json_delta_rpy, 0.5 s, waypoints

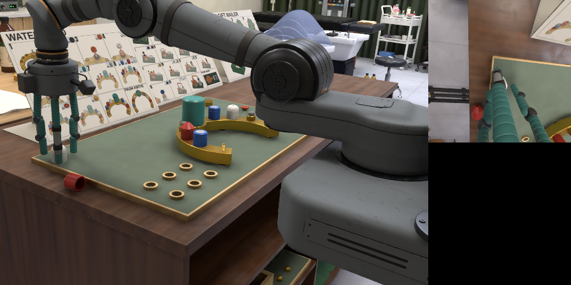R 732 77 39, 2 0 -100, 79 -62 1, 57. Base. Camera -75 668 426, 52 -78 -35, -82 -57 4

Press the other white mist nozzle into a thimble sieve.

{"arm": {"rotation": {"roll": 0.0, "pitch": -0.1, "yaw": 0.0}, "grip": 0.20}, "base": {"forward": 0.0, "left": -0.1, "turn_left": 0.0}}
